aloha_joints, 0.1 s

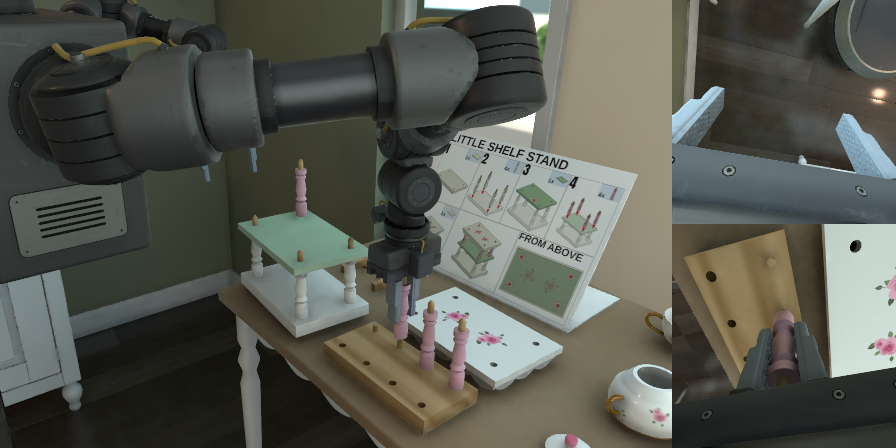R joints 101 36 -123 112 -62 -1 -107, 477 -273 95, 0 0 -100, 100 0 0, 21. L joints 106 52 -115 106 -65 12 -126, 501 336 162, 0 -20 -98, -100 0 0, 110. Torso joints 738. Base. Camera -86 -838 567, 56 73 -38, 80 -60 1
[1.843, 0.902, -2.013, 1.847, -1.142, 0.218, -2.192, 1.00, 1.768, 0.626, -2.150, 1.951, -1.083, -0.018, -1.868, 0.19, 0.738, 0.000, 0.000, 0.000]

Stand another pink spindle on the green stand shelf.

[1.842, 0.903, -2.013, 1.846, -1.141, 0.218, -2.195, 1.00, 1.846, 0.608, -2.105, 2.006, -1.141, 0.051, -1.792, 0.01, 0.738, 0.000, 0.000, 0.000]
